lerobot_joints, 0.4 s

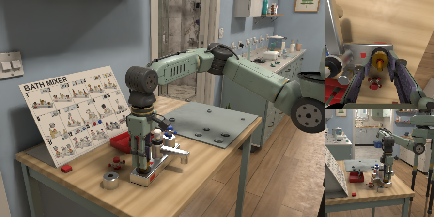R joints 25 109 -92 98 109 -86 76, 689 222 75, 0 0 -100, 6 100 0, 37. Torso joints 601. Base. Camera 366 866 495, 35 -87 -34, -93 -38 0
{"j1.pos": 24.9, "j2.pos": 109.1, "j3.pos": -91.6, "j4.pos": 98.4, "j5.pos": 108.8, "j6.pos": -85.9, "j7.pos": 76.0, "grip.pos": 31, "t1.pos": 600.6, "forward.pos": 0.0, "left.pos": 0.0, "turn_left.pos": 0.0}

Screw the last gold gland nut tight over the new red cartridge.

{"j1.pos": 25.0, "j2.pos": 107.8, "j3.pos": -90.7, "j4.pos": 98.5, "j5.pos": 107.7, "j6.pos": -86.7, "j7.pos": 124.0, "grip.pos": 0, "t1.pos": 601.5, "forward.pos": 0.0, "left.pos": 0.0, "turn_left.pos": 0.0}
